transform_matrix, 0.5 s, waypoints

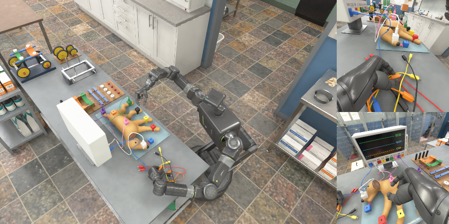R 502 -303 250, 23 63 -74, 94 -34 0, 10, tips 15 29 124, 16 64 125, 6 44 74, -10 40 66, -21 39 59. L 537 93 17, -62 -34 -71, -49 87 0, 3, tips 15 -35 125, 16 -61 126, 6 -43 74, -10 -40 66, -22 -39 60. Base. Camera 851 729 1446, -31 -57 -76, -90 43 5
right matrix: 0.249 0.941 0.228 0.502 0.699 -0.338 0.631 -0.303 0.671 0.003 -0.741 0.250; gripper: 0.010; thumb: 0.015 0.029 0.124; index: 0.016 0.064 0.125; middle: 0.006 0.044 0.074; ring: -0.010 0.040 0.066; little: -0.021 0.039 0.059
left matrix: -0.619 -0.487 -0.616 0.537 -0.344 0.874 -0.344 0.093 0.706 -0.001 -0.708 0.017; gripper: 0.003; thumb: 0.015 -0.035 0.125; index: 0.016 -0.061 0.126; middle: 0.006 -0.043 0.074; ring: -0.010 -0.040 0.066; little: -0.022 -0.039 0.060
base: 0.000 0.000 0.000

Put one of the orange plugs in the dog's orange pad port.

right matrix: 0.248 0.941 0.229 0.502 0.699 -0.338 0.630 -0.303 0.671 0.003 -0.742 0.251; index: 0.015 0.064 0.125
left matrix: -0.615 -0.494 -0.614 0.537 -0.350 0.869 -0.349 0.094 0.707 0.000 -0.708 0.037; gripper: 0.000; thumb: 0.018 -0.063 0.113; index: 0.021 -0.033 0.114; middle: 0.006 -0.043 0.071; ring: -0.010 -0.040 0.063; little: -0.021 -0.039 0.057
